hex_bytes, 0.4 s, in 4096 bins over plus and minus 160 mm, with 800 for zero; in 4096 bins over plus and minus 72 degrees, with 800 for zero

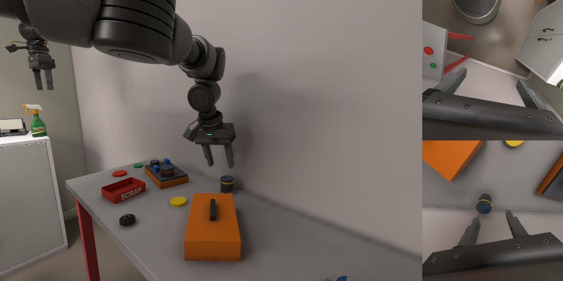R 30 198 576, 22 95 21, -87 10 48, 57. L -685 -27 853, 0 100 0, -82 0 57, 110. Base. Camera 289, 0 22 98, 100 -1 0

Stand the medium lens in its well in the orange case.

8417338847DA84493C7AE800800800800800800000800800800
